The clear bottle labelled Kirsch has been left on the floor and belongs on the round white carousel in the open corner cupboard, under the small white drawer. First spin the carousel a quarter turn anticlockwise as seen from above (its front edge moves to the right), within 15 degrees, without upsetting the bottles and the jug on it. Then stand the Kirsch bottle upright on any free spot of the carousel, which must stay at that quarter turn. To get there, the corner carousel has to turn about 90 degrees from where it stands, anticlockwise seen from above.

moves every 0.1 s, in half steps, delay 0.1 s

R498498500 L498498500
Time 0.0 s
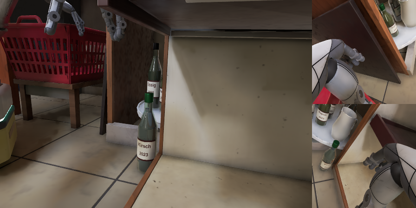C514 R463490353500600500587500549104t509490633i525612635m507613635r489613631e386454273 L401480469500600500413500451104t509510633i525388635m507387635r489387631e323494449

Rt501505501i500504499m500501500
Rt504527505i501516493m500510499r500504499
Rt511565500i503531482m499525495r498513496
Rt517593480i504537474m499537487r495532484
Rt517586466i503526478m498540478r494532482
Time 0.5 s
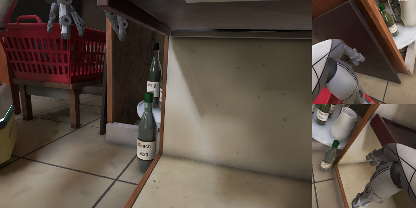C514 R462490353500600500587500549074t518549635i527641619m506638631r487628626e386454273 L401479469500600500413500451104t509510633i525388635m507387635r489387631e323494449

Ri501511489m499523485r494528479
Ri500503496m499511490r497510492
Rt502508492m500502498
Rt500501497i501492508m500469518r501487511
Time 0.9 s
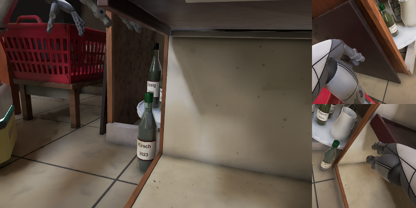C514 R462490353500600500587500549040t530601605i529653607m505661614r481653609e386454273 L401479469500600500413500451104t509510633i525388635m507387635r489387631e323494449

Rt499494499i503483515m500409514r503439521
Rt498487500i502471521m501386470r507396492
Rt497483501i502477515m501418439r507406447
Rt498488500i500485508r505450435
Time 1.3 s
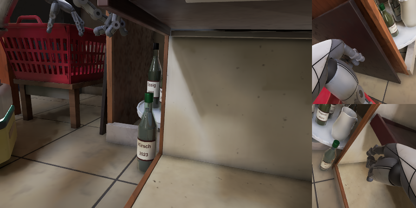C514 R462490353500600500587500549000t529595602i531630625m505554611r486566621e386454273 L401480469500600500413500451104t509510633i525388635m507387635r489387631e323494449

Rt499494500i500492503m500497478
Rt500498499r500501487
Rt500499500m500500497r500501496
R500500508
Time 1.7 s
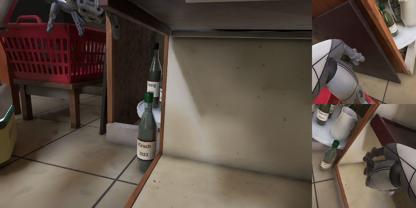C514 R462490353500600500587500549000t527586601i531619631m505543575r489541565e386454273 L401480469500600500413500451104t509510633i525388635m507387635r489387631e323494449

R500506520500498498500t500499501r500500499
R501516540499492496500m501500497
R502528565499488494500
R499538582497484494500 L500500500
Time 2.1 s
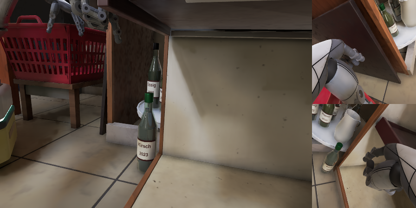C514 R463493359501600500585499552000t527586602i531619631m506543574r489541563e388457276 L401479469500600500413500451104t509510633i525388635m507387635r489387631e323494449

R501542591497478493500
R504544595496476489500m500500497
R504546595496476489500
R505546595496476489500
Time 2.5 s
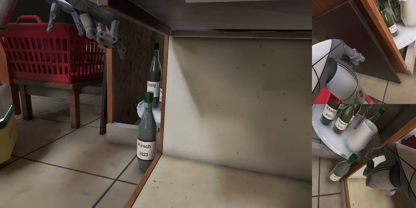C514 R464503379508600497576496565000t527586602i531619631m506543573r489541563e394466289 L401480469500600500413500451104t509510633i525388635m507387635r489387631e323494449

R510546596496474489500
R513546593496476491500m500500497
R515546593496478491500
R519546592498480490500
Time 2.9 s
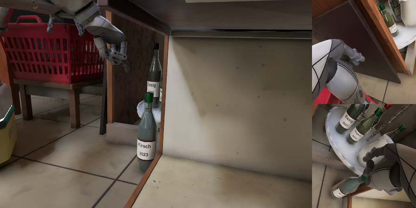C514 R467514400516599495563494578000t527586602i531619631m506544571r489541563e401473304 L401480469500600500413500451104t509510633i525388635m507387635r489387631e323494449

R521548592499482492500
R523548589499482494500
R525548589499484494500
R526550587499486494500
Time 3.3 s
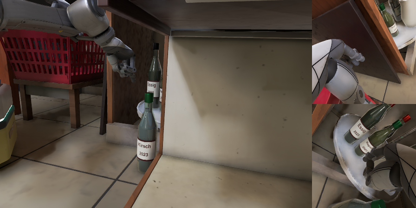C514 R473526423522597495549494587000t527585602i531619631m505544571r489541563e409478326 L401480469500600500413500451104t509510633i525388635m507387635r489387631e323494449

R526550587499486494500
R528552586499486496500
R530556582500488498500
R529562578500488498500
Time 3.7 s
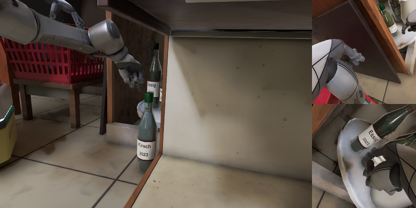C514 R479538442525597495540494591000t527585602i531619631m505544571r489541563e414477347 L401480469500600500413500451104t509510633i525388635m507387635r489387631e323494449

R528568574500488500500
R522572555500492500500
R514574532500496500500
R508570513502498500500
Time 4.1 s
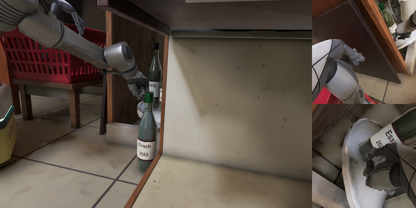C514 R484554454524597496534496594000t527585602i531619631m505544571r489541563e415473369 L401480469500600500413500451104t509510633i525388635m507387635r489387631e323494449

R502558502
R500542498
R499530494
R498528488494502501500i502498501
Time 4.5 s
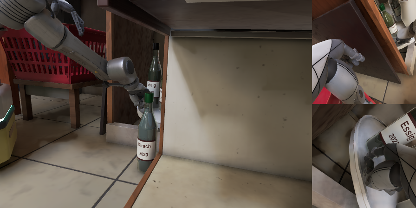C514 R485561456526597500533492594000t527585602i529623629m505544571r489541563e413472376 L401479469500600500413500451104t509510633i525388635m507387635r489387631e323494449

R497522484490504502500i502493503
R496516476486508501500i503489505
R497512464480512502500i502486506
R501508451476516500500i502483508
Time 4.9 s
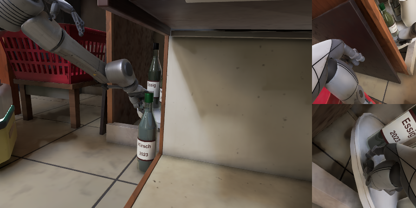C514 R485563454526596498535492593000t527585602i531632624m505544571r489541563e412473376 L401480469500600500413500451104t509510633i525388635m507387635r489387631e323494449

R507506438474520501500
R513504428472526501500i499479510
R522504423468528504500i497475511
R530506421465530507500i495474510
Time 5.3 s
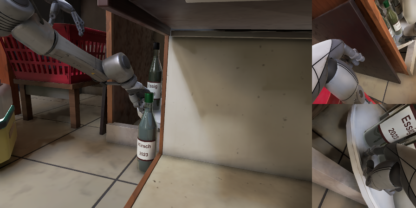C514 R487560443526595484547502588000t527585602i536631625m505544571r489541563e410477369 L401480469500600500413500451104t509510633i525388635m507387635r489387631e323494449

R532508423465530509500i495477509
R532514431467528510500i495476508
R528518442470524512500i497479506
R518520456474518511500
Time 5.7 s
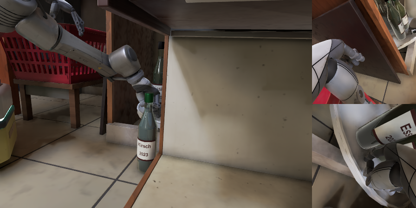C514 R495556429518592466563516576000t527585602i526618632m505544571r489541563e414474369 L401480469500600500413500451104t509510633i525388635m507387635r489387631e323494449

R508522466478512510500i504484504
R499524474i507485504
R492524479486504511500i508486504
Ri509486504
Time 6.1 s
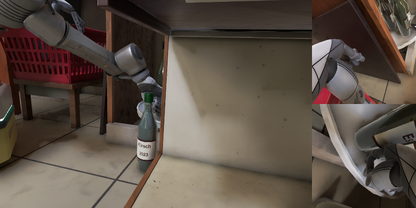C514 R498556427516591461566520573000t527585602i524617632m505544571r489541563e416472372 L401480469500600500413500451104t509510633i525388635m507387635r489387631e323494449

Ri510487503
Ri510487503
R488520482i511487503
R486508480i511487503
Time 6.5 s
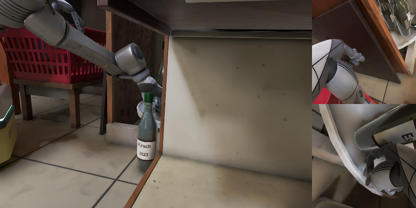C514 R498555426515591461566520572000t527585602i525617631m505544571r489541563e416472372 L401480469500600500413500451104t509510633i525388635m507387635r489387631e323494449

R484484479i510487503
R485458474491498508500i508487503e512502453
R470440489498492500500i503497501
R441440511507486495500i497510498
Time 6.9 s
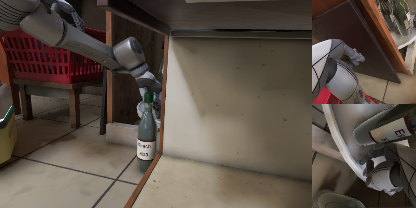C514 R494548423515590459564522573000t527585602i537605634m505544571r489541563e416474360 L401480469500600500413500451104t509510633i525388635m507387635r489387631e323494449

R425462534515480491500i496512497
R423486555518478488500i495510497
R442506572519478490500i497505498
R471516583521476494500
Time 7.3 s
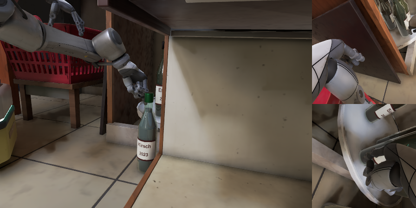C514 R480543433526592472554509584000t527585602i532617631m505544571r489541563e409480353 L401480469500600500413500451104t509510633i525388635m507387635r489387631e323494449

R498522588522476496500
R519522590520480498500
R521536571516484501500
R514556542514490499500
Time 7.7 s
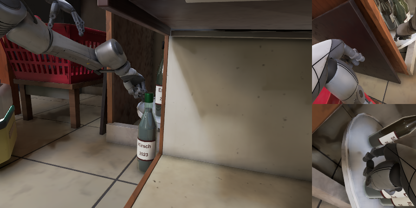C514 R482550454532595492539495592000t527585602i531619631m505544571r489541563e409478367 L401480469500600500413500451104t509510633i525388635m507387635r489387631e323494449

R507562517510494498500
R503554504
R500538498
R498524498
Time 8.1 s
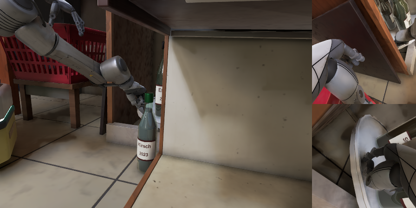C514 R483561457533594497536491593000t527585602i530620630m505544571r489541563e407476376 L401480469500600500413500451104t509510633i525388635m507387635r489387631e323494449

R499522492496502501500i501498501
R499516486492504501500i502497502
R501508475488508502500i501491504
R504504465484510503500i500488505
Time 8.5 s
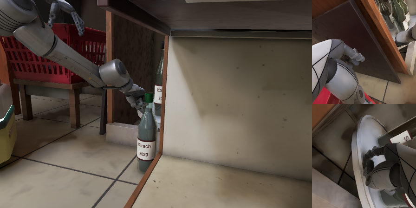C514 R482562457533594498536490593000t527585602i532629626m505544571r489541563e406476379 L401480469500600500413500451104t509510633i525388635m507387635r489387631e323494449

R506500454478514504500i500487506
R510498443475516507500i499485507
R516498432471520509500i498483508
R525496424467522510500i497482508
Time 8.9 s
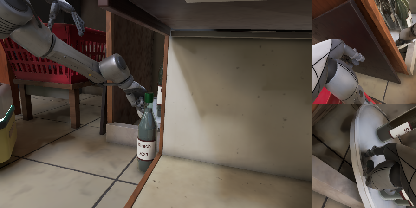C514 R484559446529594483546502589000t527585602i534630626m505544571r489541563e408478371 L401480469500600500413500451104t509510633i525388635m507387635r489387631e323494449

R530498423468522512500
R535500424468522516500i497483507e536470518
R533506435471520518500i497482507e534466530
R529508446474518515500i499482506e528466542
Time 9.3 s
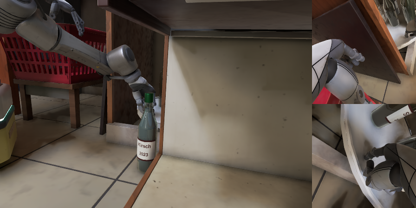C514 R491556433518592466555518581000t527585602i529622630m505544571r489541563e414474370 L401480469500600500413500451104t509510633i525388635m507387635r489387631e323494449

R519512458478514512500i501483505
R508514468482508512500i502485504
R498516478485504509500i503485503
R493518483i505486503
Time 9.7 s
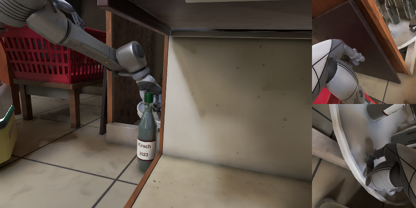C514 R495555429513591461559525577000t527585602i525618632m505544571r489541563e416471372 L401480469500600500413500451104t509510633i525388635m507387635r489387631e323494449

hold
Ri506486503
R491518485489502508500i507486504
R491510483i507485504
